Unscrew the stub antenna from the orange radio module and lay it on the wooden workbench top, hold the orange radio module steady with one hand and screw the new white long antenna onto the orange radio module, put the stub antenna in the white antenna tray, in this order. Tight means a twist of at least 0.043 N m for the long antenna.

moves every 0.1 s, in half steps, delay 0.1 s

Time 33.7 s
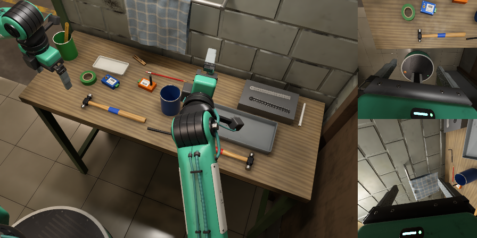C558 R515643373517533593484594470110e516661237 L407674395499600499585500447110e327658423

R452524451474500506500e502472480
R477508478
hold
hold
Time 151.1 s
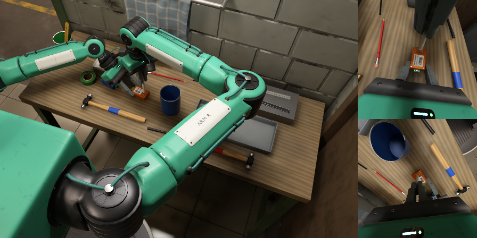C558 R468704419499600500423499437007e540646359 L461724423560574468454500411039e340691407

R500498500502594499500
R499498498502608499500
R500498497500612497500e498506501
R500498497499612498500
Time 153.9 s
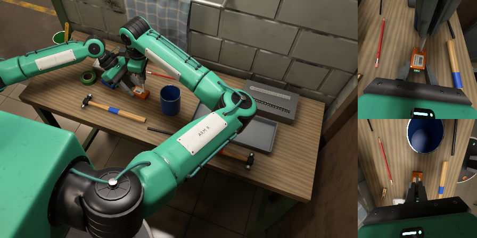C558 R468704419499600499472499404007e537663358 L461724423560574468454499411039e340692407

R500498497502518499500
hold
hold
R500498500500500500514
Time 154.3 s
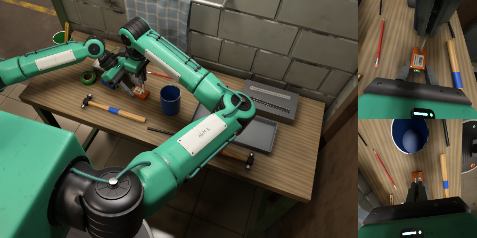C558 R468704419500600500457500410007e537665357 L461724423560574469454500411039e340692407

R500498500500500500509
hold
hold
R499498498500486500500e501492502
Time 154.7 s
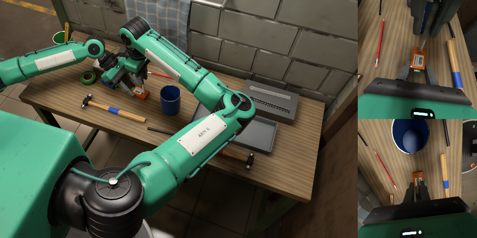C558 R468704419499600500457500410016e537665358 L461724423560573468453500412039e340692407

R500498497500446500500
R500498497500412500500
R499500496500398500500
R499498498500396503500e505480503
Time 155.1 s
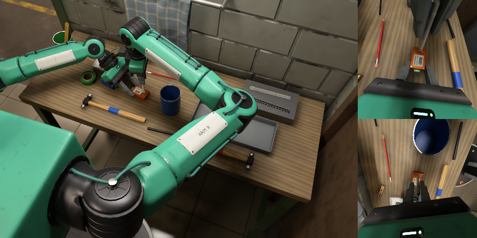C558 R468704419500600500511500401016e538662358 L461724423560574468453500412039e340692407

R499498498500396503500
R502498499500396500500
R500498497500394500500
R499498498500394500500
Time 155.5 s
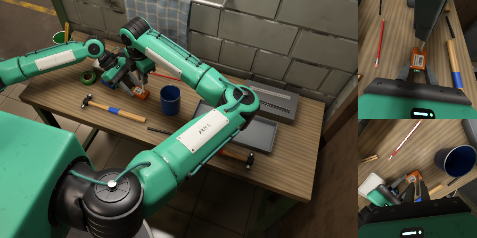C558 R468704419500600500578500438016e539658358 L461724423560574468453500412039e340692407

R499498498501396502500e501486502
R499498498501396502500
R500498497500396500500
R499498498500396500500e499484506
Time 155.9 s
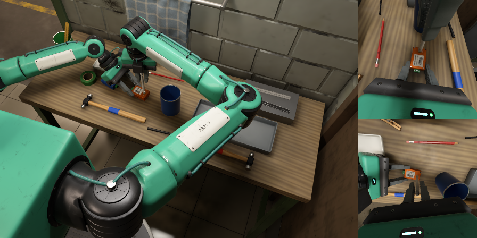C558 R468704419499600500600501502016e539656358 L461724423560574468453500412039e340691407

R499498498500394500500
R499498498500394500500
R499498498500396500500
R499498498500396500500
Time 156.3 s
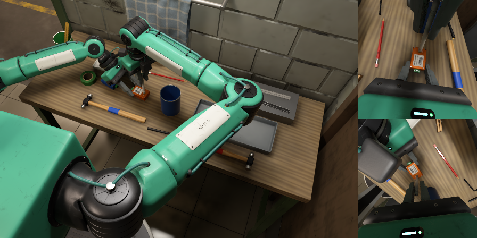C558 R468704419500600500569500572016e540653359 L461724423560574468453500412039e340692407

R500498497500396500500e501488502
R500498497500396503500
R499498498500394503500
R499498498500394500500
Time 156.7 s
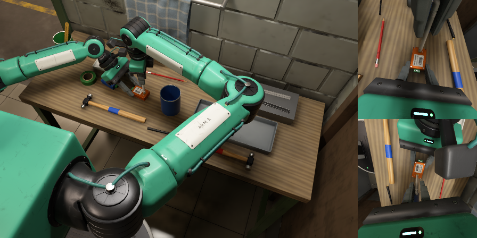C558 R468704419499600500498500600016e540651359 L461724423560574468453500412039e340692407

R499498498502396499500e498486504
R499498498501396502500
R500498497501396502500
R500498497500396500500
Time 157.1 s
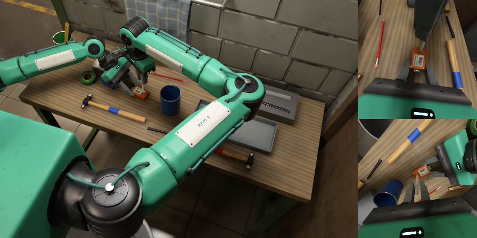C558 R468704419499600500421500562016e540649359 L461724423560574468453500412039e340692407

R499498498500394500500e498488504
R499498498501394502500
R500498500501396502500
R500498497500396500500
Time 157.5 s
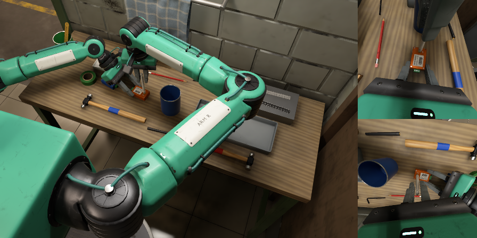C558 R468704419499600500400499498016e540647359 L461724423560573468453500412039e340692407

R499498498500396500500
R499498498500408500500e500494500
R499498498500448500500
R499498498500484500500
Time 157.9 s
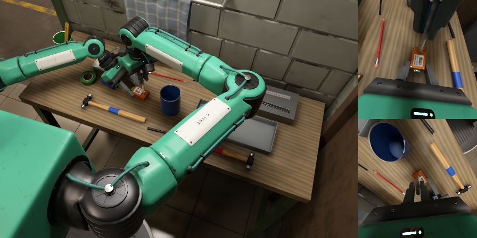C558 R468704419500600500425500434016e540646359 L461724423560574468453500412039e340691407

hold
R499498498501500502484
hold
R500498497500500500500
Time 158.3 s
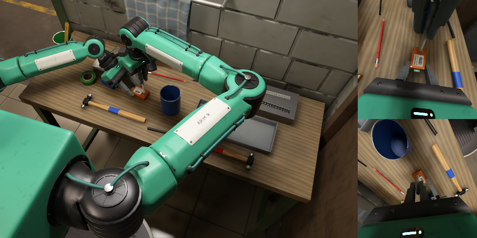C558 R468704419499600500427499432007e540646359 L461724423560574468454500411039e340691407

R502498499
R502498499500512500500
R502498499500550500500
R502498499499584498500e498504501
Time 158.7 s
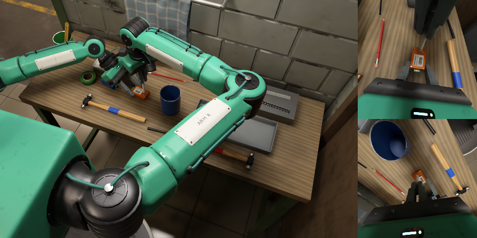C558 R468704419499600500422499438007e541646359 L461724423560574468454500411039e340691407

R500498500499598498500
R499498498500600497500
R500498497500600497500e498506501
R500498497500600500500
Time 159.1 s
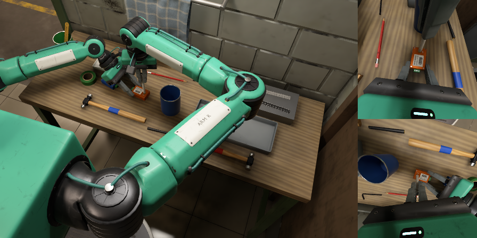C558 R468704419499600500401499515007e540648359 L461724423560573468454500411039e340692407

R500498497500600500500
R499498498499600498500e497504503
R499498498499600498500
R499498498499598498500
